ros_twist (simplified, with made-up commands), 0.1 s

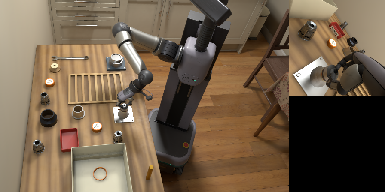R 424 -274 71, -1 1 -100, 59 -80 -1, 7, tips 17 25 91, 15 50 92, 5 38 52, -9 35 47. Base. Camera 1262 -54 1164, -65 -10 -75, -30 94 13

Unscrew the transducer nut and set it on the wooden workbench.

twist: {linear: {x: 0.007, y: -0.006, z: -0.001}, angular: {x: -0.03, y: -0.03, z: 2.09}}
gripper: {position: 0.000}
thumb: {thumb_x: 0.000, thumb_y: 0.000, thumb_z: 0.000}
index: {index_x: 0.000, index_y: 0.000, index_z: 0.000}
middle: {middle_x: 0.000, middle_y: 0.000, middle_z: 0.000}
ring: {ring_x: 0.000, ring_y: 0.000, ring_z: 0.000}
cmd_vel: {linear: {x: 0.000, y: 0.000}, angular: {z: 0.00}}
